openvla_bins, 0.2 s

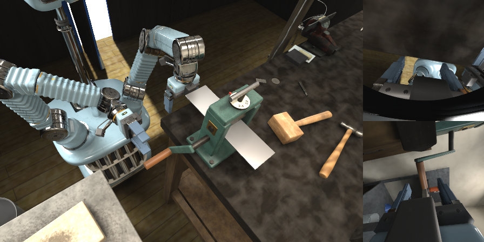R -117 74 683, 65 66 -38, 10 -57 -82, 70. L -4 -66 765, -10 56 82, -79 45 -41, 94. Camera 1481, 10 -56 -82

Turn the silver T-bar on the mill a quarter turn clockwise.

128 128 128 128 128 128 191 129 120 117 128 128 128 255
